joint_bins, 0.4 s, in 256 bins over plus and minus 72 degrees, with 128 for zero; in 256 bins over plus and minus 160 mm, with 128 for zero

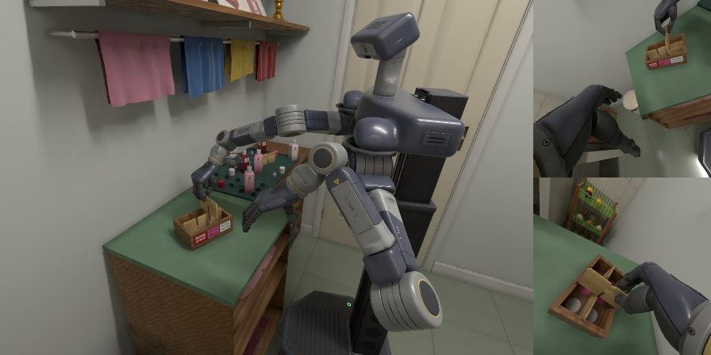R joints -42 96 119 67 -62 -64 -98, 600 11 137, 5 6 -100, 53 85 8, 0, tips 16 40 124, 23 55 125, 6 54 126, -10 43 56, -22 42 51. L joints 100 63 -54 144 79 -101 28, 293 294 264, 0 0 -100, -100 0 0, 96, tips 15 12 123, 21 -106 124, 4 -106 125, -13 -107 122, -28 -104 102. Torso joints 579. Base. Camera 217 838 678, 15 -88 -45, -98 -19 4

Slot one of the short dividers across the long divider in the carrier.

128 126 129 127 130 129 127 0 128 128 128 128 128 128 128 128 128 128 128 128 128 128 128 128 128 128 128 128 128 128 255 128 128 128 128 128 128 128 128 128 128 128 128 128 128 128 128 128 128 128
